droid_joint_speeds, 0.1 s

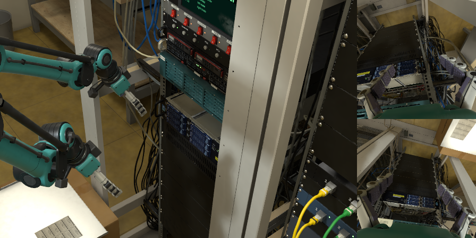R joints -40 31 145 -19 69 44, 514 125 114, 47 0 -88, 0 100 0, 116. L joints 17 50 125 8 64 -19, 760 365 114, 45 0 -89, 0 100 0, 116. Torso joints 254. Camera 78 -712 1125, 48 59 -64, 79 -61 3

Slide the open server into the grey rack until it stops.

done
